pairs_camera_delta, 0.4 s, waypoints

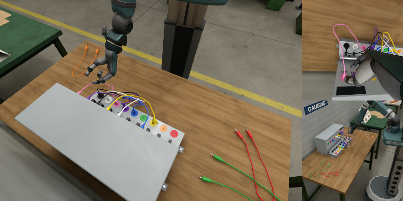R -238 -92 582, -82 56 -11, 37 67 65, 17, tips 15 24 124, 15 69 125, 6 43 74. Camera 1447, -1 -55 -83

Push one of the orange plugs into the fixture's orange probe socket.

position x=-10 y=-24 z=+14 rotation rx=-3.8 ry=+9.0 rz=+4.6 grip=-17 thumb thumb_x=+1 thumb_y=+12 thumb_z=-2 index index_x=+2 index_y=-12 index_z=-3 middle middle_x=+0 middle_y=+0 middle_z=-1
